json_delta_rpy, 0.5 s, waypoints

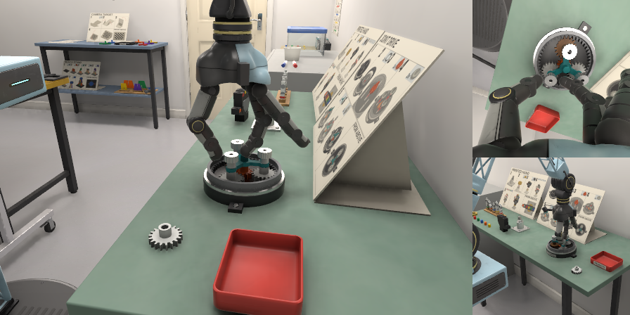R 628 15 93, 0 1 -100, 93 37 0, 32, tips 0 -29 176, 30 124 157, 0 26 178, -30 122 159. Camera 681 -533 313, -7 91 -40, 100 8 1

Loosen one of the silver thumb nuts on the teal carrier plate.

{"arm": {"position": {"x": 0.2, "y": 1.4, "z": -0.5}, "rotation": {"roll": -0.5, "pitch": -0.2, "yaw": -46.7}, "thumb": {"thumb_x": 0.0, "thumb_y": 1.0, "thumb_z": -0.7}, "index": {"index_x": 0.0, "index_y": -0.2, "index_z": 0.4}, "middle": {"middle_x": 0.0, "middle_y": -0.1, "middle_z": 0.1}, "ring": {"ring_x": 0.0, "ring_y": 3.3, "ring_z": -3.1}}}
